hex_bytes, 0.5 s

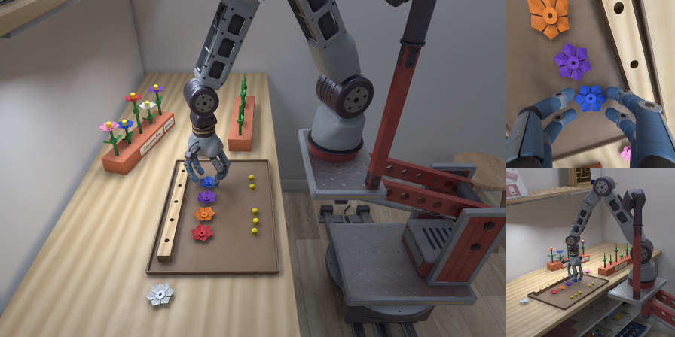R -125 622 780, 0 100 0, -93 0 36, 45, tips 18 -31 147, 18 31 147, -18 31 147, -18 -31 147. Base. Camera 658, 1 60 80, 100 -1 0

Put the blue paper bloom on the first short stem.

8018018B1800800800A8580081F8018007E87FF8007E97FC8008187FD800800800
